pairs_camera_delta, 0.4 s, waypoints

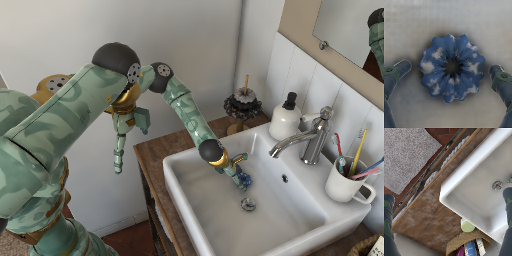R -106 37 569, 0 71 70, 36 -65 67, 83, tips 0 -50 96, 0 49 97. L 154 156 988, 59 55 59, 7 70 -71, 63, tips 0 39 97, 0 -35 97. Camera 817, 0 -71 -70

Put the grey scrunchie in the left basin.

R: position x=+0 y=+0 z=+0 rotation rx=+0.0 ry=+0.1 rz=+0.0 | L: position x=+0 y=-4 z=-3 grip=+4 thumb thumb_x=+0 thumb_y=+3 thumb_z=+0 index index_x=+0 index_y=-8 index_z=+0
